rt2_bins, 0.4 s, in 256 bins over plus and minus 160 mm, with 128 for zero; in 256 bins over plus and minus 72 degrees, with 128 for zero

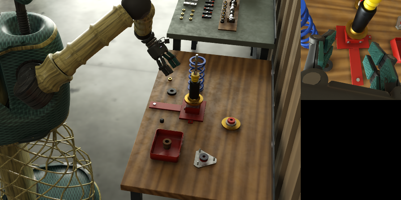R 701 108 206, 55 -45 -71, -63 -78 0, 66. Base. Camera 279 -1698 1490, 13 77 -63, 98 -17 0

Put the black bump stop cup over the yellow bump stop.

0 121 182 78 127 128 119 84 128 128 128
